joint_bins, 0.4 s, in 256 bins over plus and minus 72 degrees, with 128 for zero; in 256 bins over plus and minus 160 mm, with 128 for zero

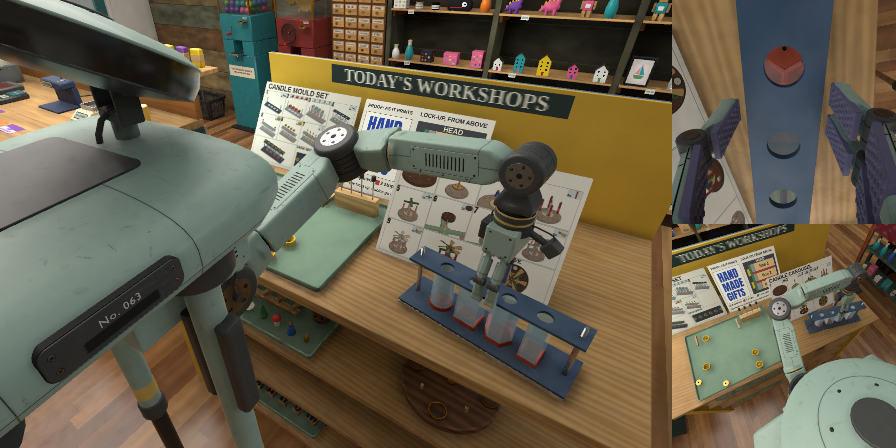R joints 8 111 81 91 68 98 3, 505 -435 132, 0 0 -100, -96 27 0, 68. Torso joints 619. Base. Camera -120 -442 652, 72 40 -56, 48 -88 -2

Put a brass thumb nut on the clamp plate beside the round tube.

128 128 128 128 128 128 128 156 128 128 128 128
